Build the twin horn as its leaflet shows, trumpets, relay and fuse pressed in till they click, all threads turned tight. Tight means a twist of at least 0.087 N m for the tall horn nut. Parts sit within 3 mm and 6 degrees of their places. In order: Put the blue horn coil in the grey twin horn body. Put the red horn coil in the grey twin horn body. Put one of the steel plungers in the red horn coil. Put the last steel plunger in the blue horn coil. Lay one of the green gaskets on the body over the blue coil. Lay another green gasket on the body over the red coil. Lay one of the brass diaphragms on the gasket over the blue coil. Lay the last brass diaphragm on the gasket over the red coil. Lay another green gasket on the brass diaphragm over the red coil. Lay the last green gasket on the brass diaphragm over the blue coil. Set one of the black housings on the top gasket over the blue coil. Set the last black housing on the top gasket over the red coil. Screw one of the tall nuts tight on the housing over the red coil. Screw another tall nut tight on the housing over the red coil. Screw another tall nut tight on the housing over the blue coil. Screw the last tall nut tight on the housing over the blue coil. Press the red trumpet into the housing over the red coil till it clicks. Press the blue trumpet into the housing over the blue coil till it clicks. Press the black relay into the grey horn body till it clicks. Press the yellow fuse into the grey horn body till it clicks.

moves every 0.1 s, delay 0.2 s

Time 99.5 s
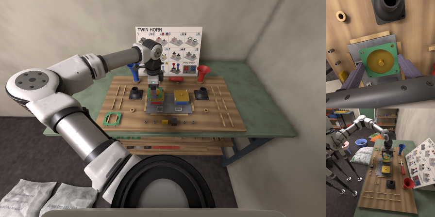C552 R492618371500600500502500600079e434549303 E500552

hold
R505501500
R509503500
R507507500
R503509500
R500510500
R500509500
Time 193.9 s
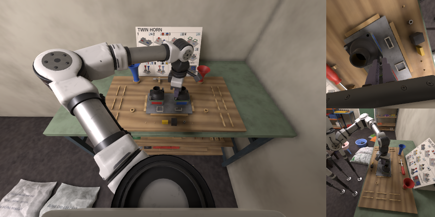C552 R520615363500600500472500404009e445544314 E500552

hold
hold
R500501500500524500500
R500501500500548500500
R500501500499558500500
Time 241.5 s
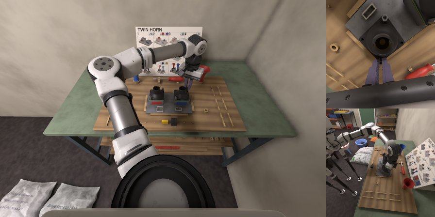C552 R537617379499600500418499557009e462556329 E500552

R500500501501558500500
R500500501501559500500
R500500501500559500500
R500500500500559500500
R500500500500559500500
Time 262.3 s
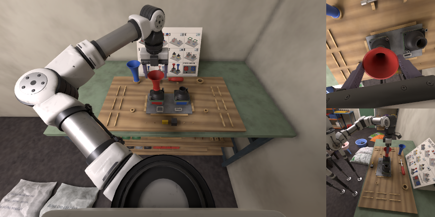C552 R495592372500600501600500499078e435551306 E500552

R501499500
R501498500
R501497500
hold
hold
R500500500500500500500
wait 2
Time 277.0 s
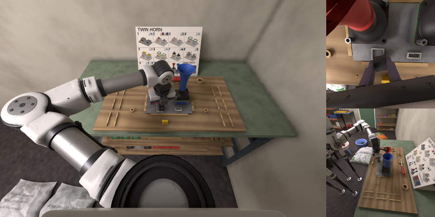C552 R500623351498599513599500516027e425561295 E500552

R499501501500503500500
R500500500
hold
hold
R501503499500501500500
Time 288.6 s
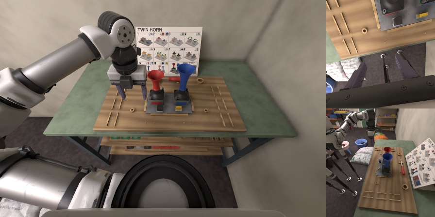C552 R475586333500600500600500498070e418547267 E500552

hold
hold
hold
hold
hold
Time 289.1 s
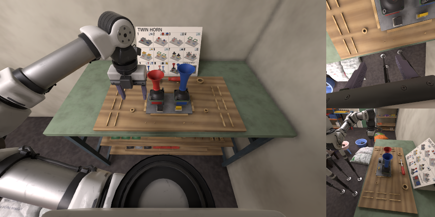C552 R475586333500600500600500498070e418547267 E500552

done
